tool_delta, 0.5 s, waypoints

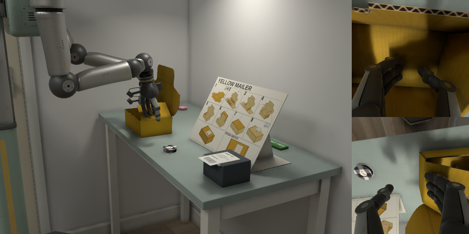R -97 416 1547, 16 98 8, -41 -1 91, 72, tips 0 -47 145, 23 39 146, 0 43 146, -23 46 147. L -144 505 1738, 0 100 0, -41 1 91, 32, tips 0 25 144, 23 -24 146, 0 -24 146, -23 -24 146. Base. Camera 526, 0 27 96, 100 0 0

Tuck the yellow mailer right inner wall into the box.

R502508517501504500506t500500500i500524499m500506500r500499500 L502502508499501499503t500500501i500495501m500497501r500500500 B500500500
